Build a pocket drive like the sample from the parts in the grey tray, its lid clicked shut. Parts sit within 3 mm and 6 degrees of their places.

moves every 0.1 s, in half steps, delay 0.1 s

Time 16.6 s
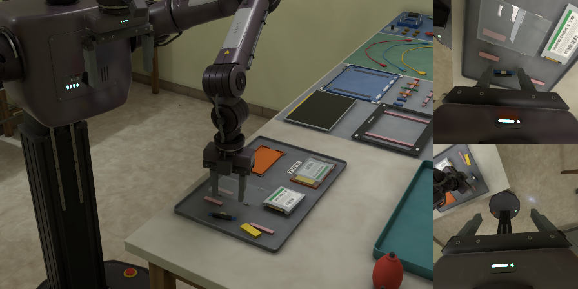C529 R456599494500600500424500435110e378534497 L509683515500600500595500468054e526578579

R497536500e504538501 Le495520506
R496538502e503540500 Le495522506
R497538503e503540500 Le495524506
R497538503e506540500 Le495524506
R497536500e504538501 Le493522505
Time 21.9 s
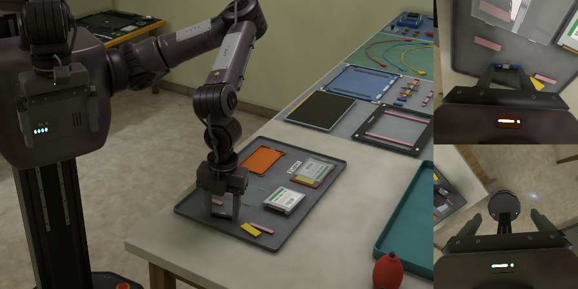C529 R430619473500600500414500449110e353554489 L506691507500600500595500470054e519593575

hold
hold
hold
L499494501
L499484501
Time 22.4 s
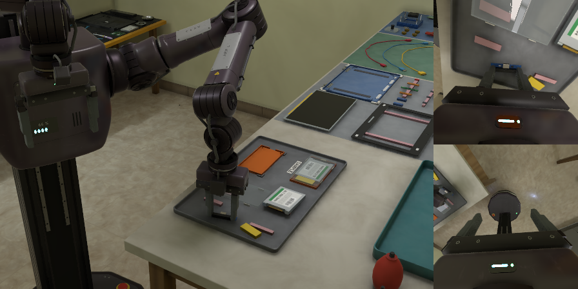C529 R430619473500600500414500449110e353554489 L506691507500600500595500470046e519593575

L501472511
L509464529500502500500e492488536
L525468557500506500500e487484560
L538480584500508500500e482494583
L538492590500508500500e484512587
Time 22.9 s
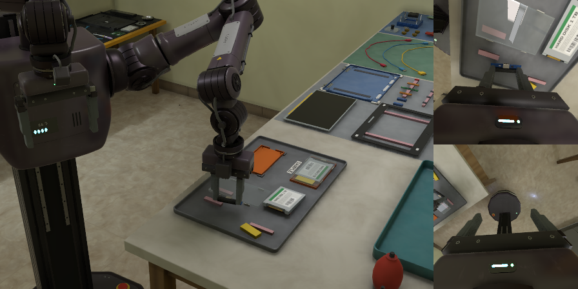C529 R430619473500600500414500449110e353554489 L510684516500600500594500467046e517591584

L531498576501508499500
L528498565503506500500
L526498561503506500500e492540554
L526500561501506499500e477508550
L525500559501506499500e464468540
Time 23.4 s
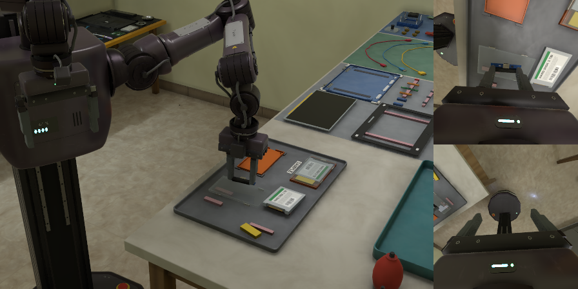C529 R430619473500600500414500449110e353554489 L519683536499600499592501461046e514601606

L524496561501506499500e452440533
L528496571501506499500e445436532
L539498588500508500500e438446536
L547502601500510500500
L547506606500510500500e448478534
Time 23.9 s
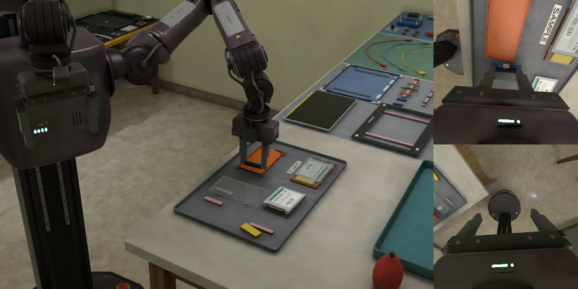C529 R430619472500600500414500449110e353554489 L529683556499600500589501454046e500588618

L546508602500510500500e461486526
L543512597501510499500
L533512580501508499500
L521508551501506499500
L509502526
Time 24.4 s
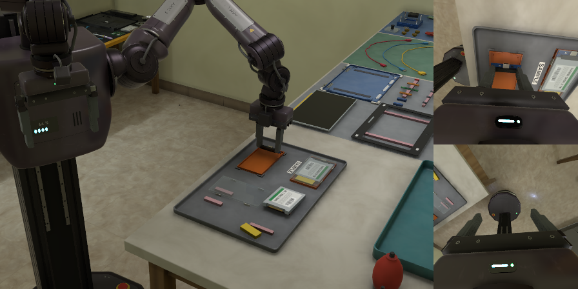C529 R430619473500600500414500449110e354554489 L540687581499600500585501447046e489583624

hold
hold
L497498500
hold
hold
L497504500
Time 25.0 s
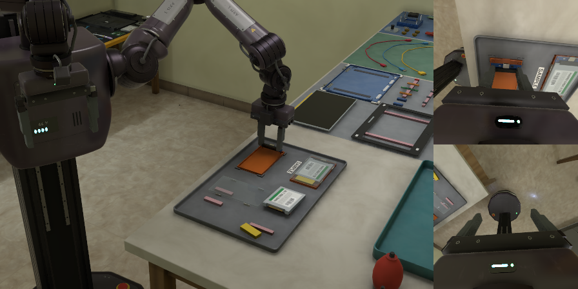C529 R430619473500600500414500449110e354554489 L541687583500600500584501446046e489582624

L499508501499500499500
L499508504
L499506504
L499504501
L499502501
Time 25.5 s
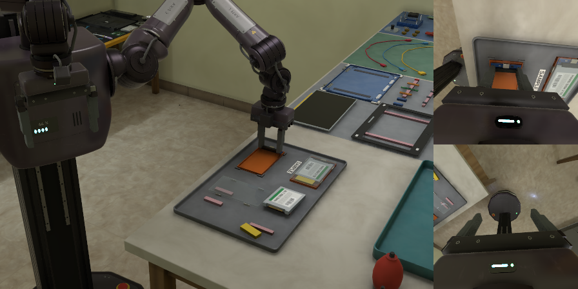C529 R430619473500600500414500449110e354554489 L541689584500600500584500446046e489583624

L499502501
L499502504
L500502506
L500502506
hold
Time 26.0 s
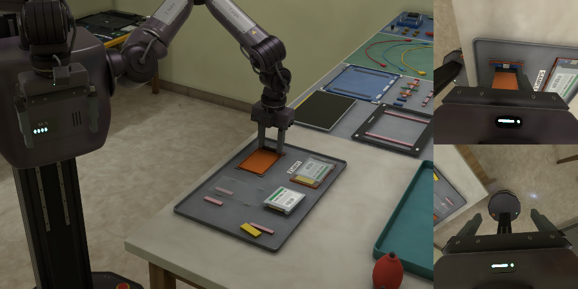C529 R430619473500600500414500449110e354554489 L542689584500600500584500446046e489583624

L497500500
L496500499
L497500497
L497500497
hold
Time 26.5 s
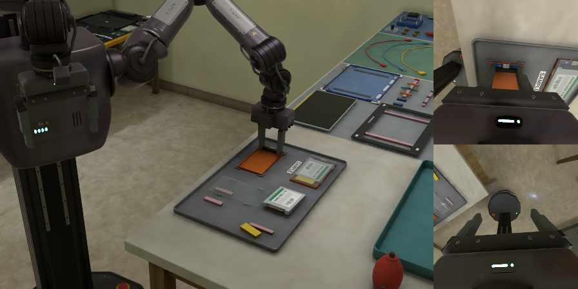C529 R430619473500600500414500449110e354554489 L542690584500600500584500446046e489583624

hold
L497506500
L497510500
L497514500
L497518500
L497520500
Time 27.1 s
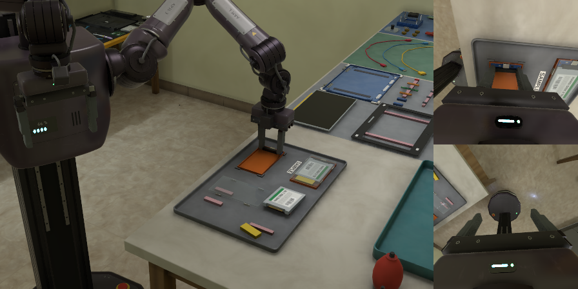C529 R430619473500600500414500449110e354554488 L542690584501600500584499446046e490583624

L496522499
hold
hold
L496514499
L496508499
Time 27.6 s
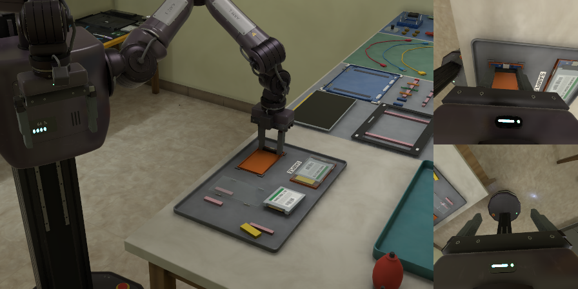C529 R430619473500600500414500449110e354554488 L542691584501600500584499446046e490584624

L496502499
L496498499
hold
hold
L496498499500502500510
